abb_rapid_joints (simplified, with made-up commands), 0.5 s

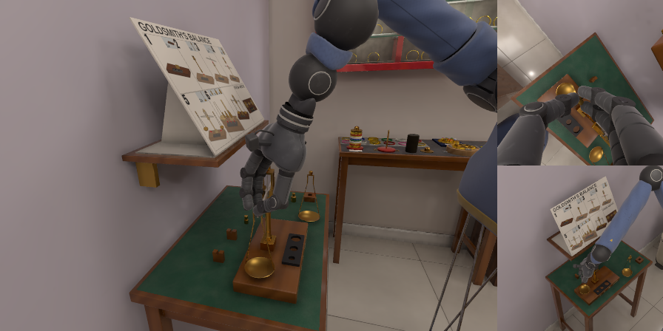R joints 128 3 -116 114 -65 5 -113, 689 116 205, 38 -7 -92, 59 -75 30, 0, tips 0 -13 176, 15 5 176, -15 12 179. Torso joints 607. Base. Camera 616 604 462, 17 -93 -33, -99 -16 -4
MoveAbsJ [127.8,3.0,-115.8,113.9,-65.3,5.4,-112.9], v10, fine, tool0;
g_MoveTo 0.0;
Set_thumb [0.0,-12.8,176.2];
Set_index [15.2,5.2,176.0];
Set_middle [-15.2,11.8,178.8];
Set_torso [607.2];
Set_base [0.0,0.0,0.0];

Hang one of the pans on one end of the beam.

MoveAbsJ [127.7,3.0,-115.8,113.8,-65.3,5.3,-112.9], v10, fine, tool0;
g_MoveTo 0.6;
Set_thumb [0.0,-6.7,173.7];
Set_index [15.2,5.0,176.0];
Set_middle [-15.2,1.9,174.8];
Set_base [0.0,0.1,0.0];
